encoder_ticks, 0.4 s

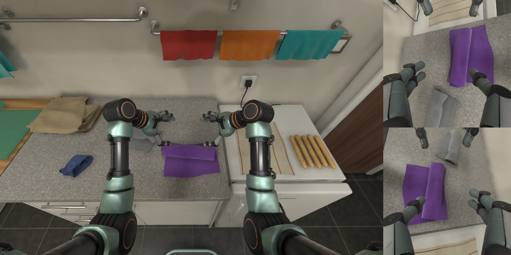R joints 18 -8 103 28 -98 3, 557 -58 328, 30 59 -75, 93 1 38, 84, tips 0 -52 145, 12 50 147, -12 50 146. L joints 18 -7 106 23 -101 4, 558 87 330, 33 -50 -80, -92 0 -38, 85, tips 0 51 146, 12 -50 146, -12 -50 147. Torso joints 871. Base. Head 0 50. Camera 131 0 868, 64 0 -77, 0 -100 0
2256,1953,3215,2370,931,2084,84,0,-52,145,12,50,147,-12,50,146,2256,1966,3250,2312,904,2095,85,0,51,146,12,-50,146,-12,-50,147,871,0,0,2048,2047,2620

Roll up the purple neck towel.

2292,1966,3107,2341,918,2097,111,0,-65,145,12,64,147,-12,64,147,2298,1966,3120,2294,904,2105,88,0,53,146,12,-52,146,-12,-52,147,871,0,0,2048,2047,2619
